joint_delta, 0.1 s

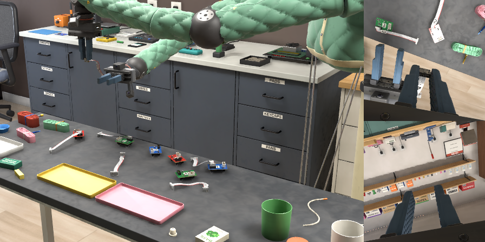R joints 56 45 -79 89 -147 -16 -148, 917 -118 1023, 59 80 0, -80 59 0, 29. L joints 74 -3 -61 50 57 -100 99, 977 -151 1108, 1 1 -100, 80 -59 0, 16. Torso joints 836. Camera 944 1723 1521, -15 -93 -34, -99 16 0

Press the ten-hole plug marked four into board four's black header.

R499500500500500500500500 L466540504584500483532484
